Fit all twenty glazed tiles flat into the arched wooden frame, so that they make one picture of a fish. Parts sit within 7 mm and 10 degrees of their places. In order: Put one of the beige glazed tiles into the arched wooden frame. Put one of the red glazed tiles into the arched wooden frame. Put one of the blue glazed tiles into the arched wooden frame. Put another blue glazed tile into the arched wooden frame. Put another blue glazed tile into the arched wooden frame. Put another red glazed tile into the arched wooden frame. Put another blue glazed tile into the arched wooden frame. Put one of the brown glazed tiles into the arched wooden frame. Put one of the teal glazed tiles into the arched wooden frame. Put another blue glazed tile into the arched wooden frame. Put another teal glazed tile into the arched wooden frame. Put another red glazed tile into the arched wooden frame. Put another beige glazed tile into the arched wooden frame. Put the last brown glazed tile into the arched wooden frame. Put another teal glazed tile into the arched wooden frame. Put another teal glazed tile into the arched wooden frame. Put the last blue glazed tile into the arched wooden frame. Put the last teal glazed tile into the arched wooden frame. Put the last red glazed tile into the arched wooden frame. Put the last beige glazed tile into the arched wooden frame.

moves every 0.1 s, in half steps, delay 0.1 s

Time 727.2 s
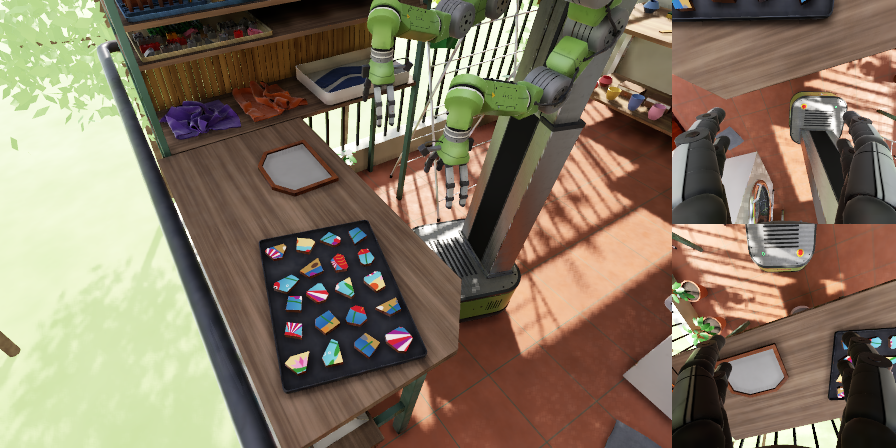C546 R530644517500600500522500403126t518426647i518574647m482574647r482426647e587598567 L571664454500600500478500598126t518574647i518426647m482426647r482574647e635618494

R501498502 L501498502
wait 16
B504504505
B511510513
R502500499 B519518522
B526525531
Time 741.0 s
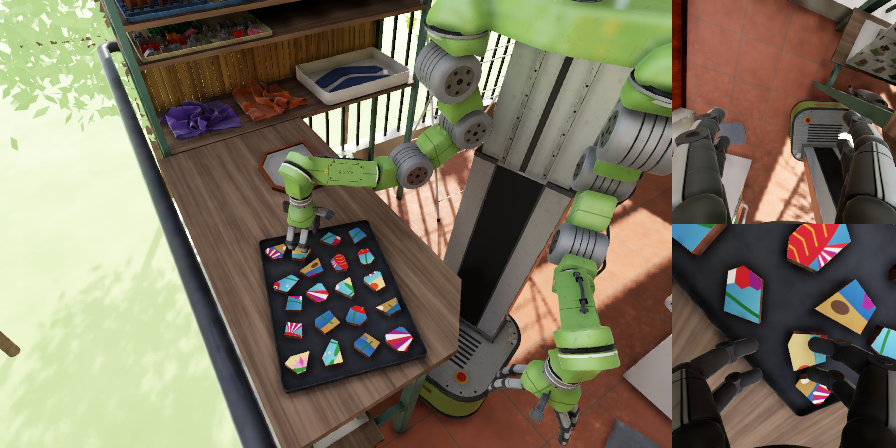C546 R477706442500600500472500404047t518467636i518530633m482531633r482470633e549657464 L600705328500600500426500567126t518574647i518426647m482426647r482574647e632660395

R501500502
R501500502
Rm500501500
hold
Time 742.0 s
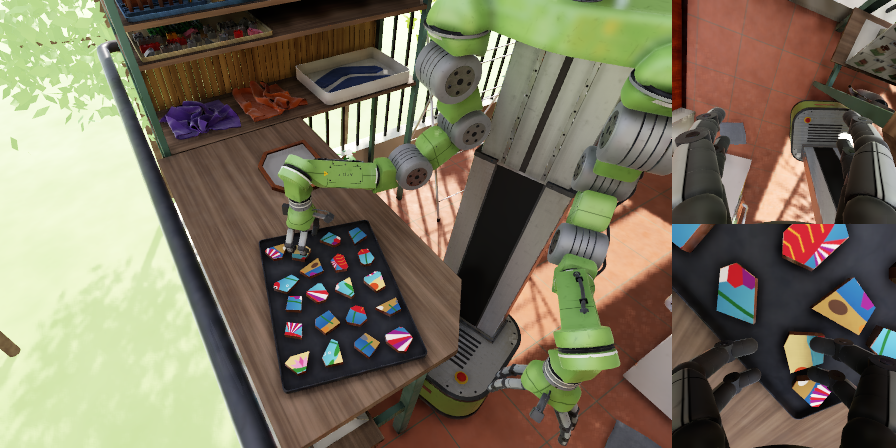C546 R476707439500600500472500404052t518466634i518534634m482534634r482466633e547657463 L600705328500600500426500567126t518574647i518426647m482426647r482574647e632660395

R490502471
R495502485
hold
R502498499
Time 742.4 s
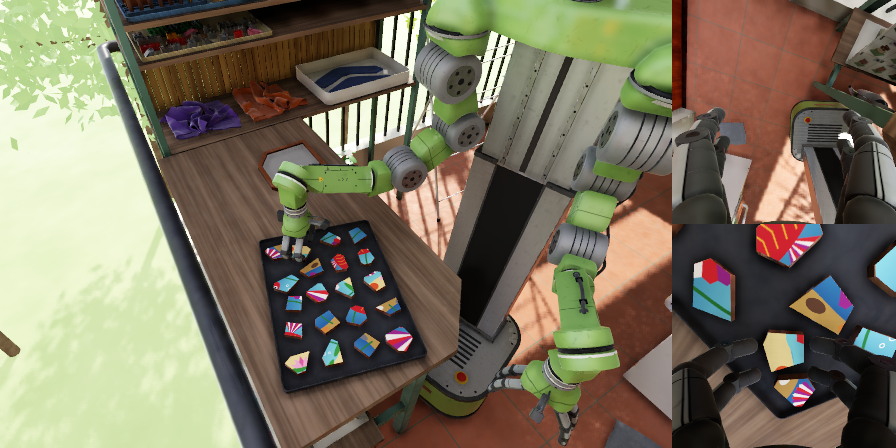C546 R474707434500600500474500403052t518466634i518534634m482534633r482466633e545657461 L600705328500600500426500567126t518574647i518426647m482426647r482574647e632660395

hold
hold
hold
R501504502
R501510502501498502500
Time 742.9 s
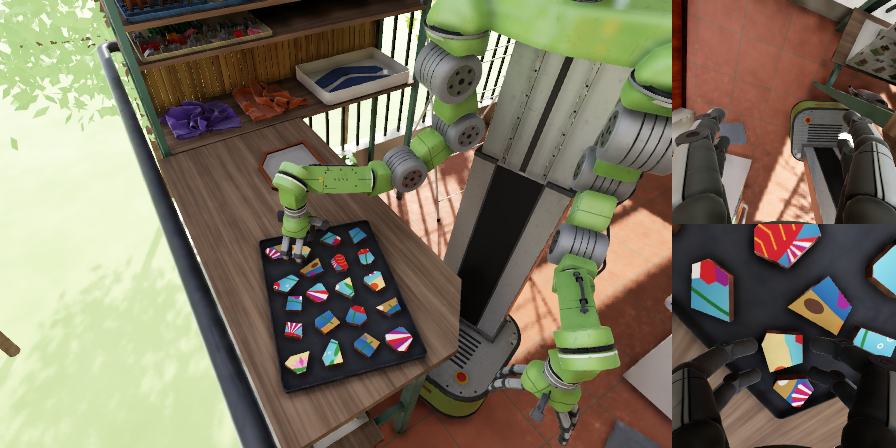C546 R474707434500600500474500403052t518466634i518534634m482534634r482466633e545657461 L600705328500600500426500567126t518574647i518426647m482426647r482574647e632660395

R501518502
R501520502
R503518501
R500512500t500503497i500497497m500498497r500503497
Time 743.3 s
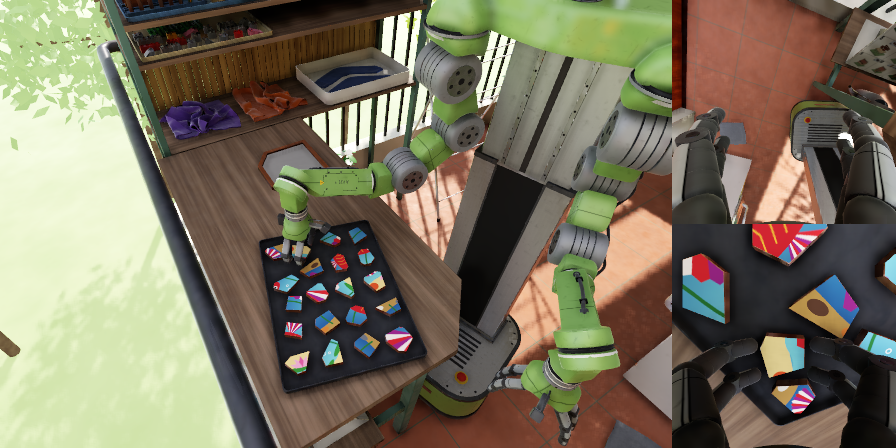C546 R474711434500600500475500403052t518466634i518534634m482534634r482466633e546659462 L600705328500600500426500567126t518574647i518426647m482426647r482574647e632660395

Rt500505497i500495497m500495497r500505497
R501500502i500495498r500505498
Ri500496499m500496499r500504499
Ri500495500m500495500r500505500
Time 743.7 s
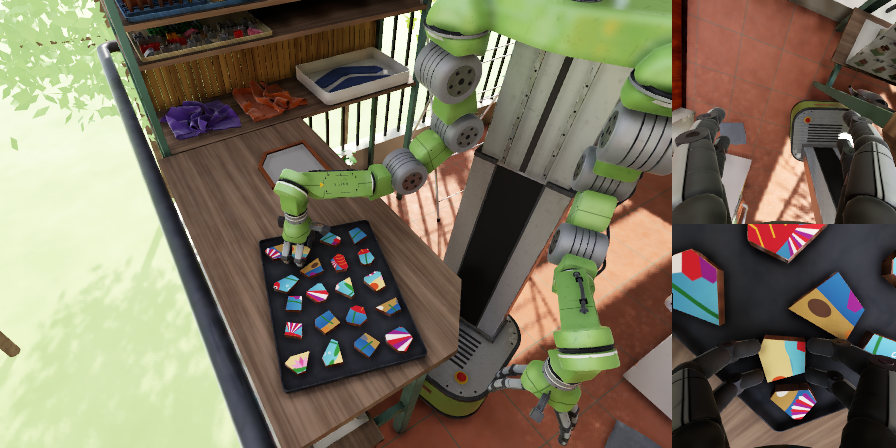C546 R474712434500600500475500403043t518470631i518530631m482530631r482470631e546659462 L600705328500600500426500567126t518574647i518426647m482426647r482574647e632660395

Rt500497502i500495500m500495500r500505500
Rt500497501i500500499m500501500r500502500
Rt500506498i500496498m500496498r500505498
Rt500508497i500495498m500495498r500506497
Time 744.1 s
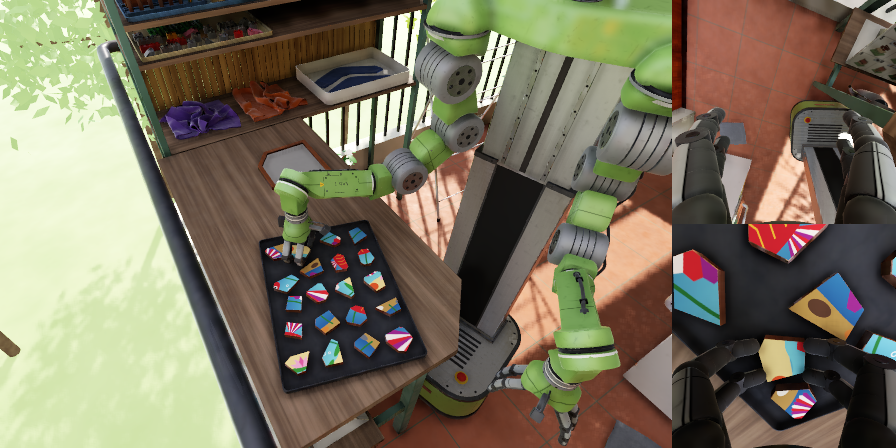C546 R474712434499600500475500403041t518470631i518528630m482528630r482473631e546659462 L600705328500600500426500567126t518574647i518426647m482426647r482574647e632660395

Rm500494498
R503498501i500493498m500493498r500507497
R503490501t500507497i500492497m500492497r500508497
R501480502i500491497m500491497
R498472505500496500500t500508497i500490496m500490496r500509496
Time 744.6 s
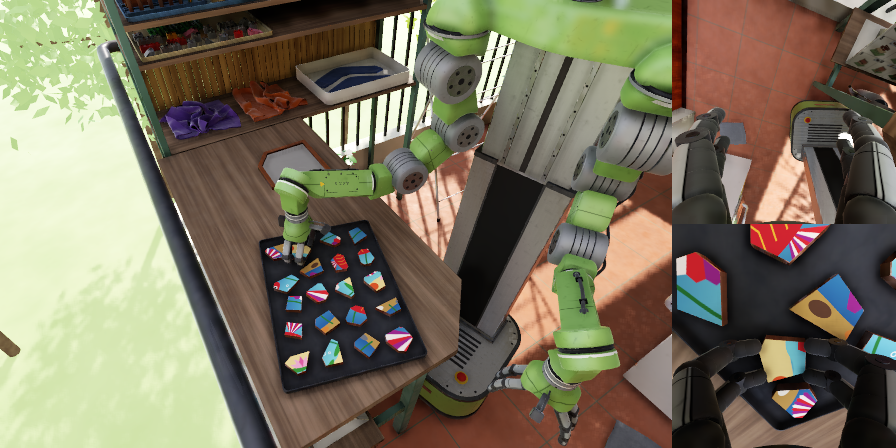C546 R474710434499600500475500403041t519471631i518528630m482528631r482473631e546658462 L600705328500600500426500567126t518574647i518426647m482426647r482574647e632660395

R496470518500490500500
R488470542500474500500t500509497i500489496m500488495r500511496
R479476569500458500500i500488495m500487494r500512495
R472486595500442500500t500510496i500487495m500486494r500513495
